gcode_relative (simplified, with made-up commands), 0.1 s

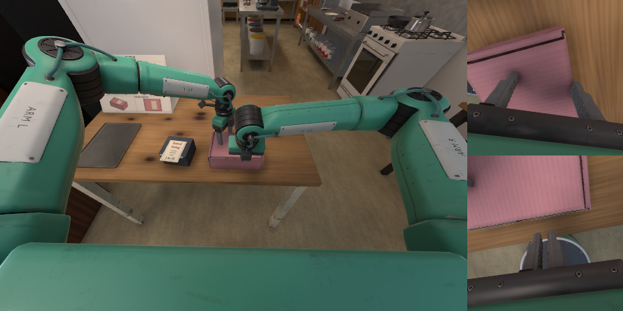R 483 -33 118, 21 -2 -98, -3 -100 1, 9. L 628 48 91, -4 0 -100, 90 -44 -3, 79. Base. Camera 129 2 578, 62 1 -78, 2 -100 0

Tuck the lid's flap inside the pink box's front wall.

T1 G91 G1 X0.5 Y-11.5 Z7.3 A0.0 B0.9 C0.0 S14.9
T2 G91 G1 X0.1 Y-0.1 Z-1.1 A0.0 B-1.8 C0.0 S79.8
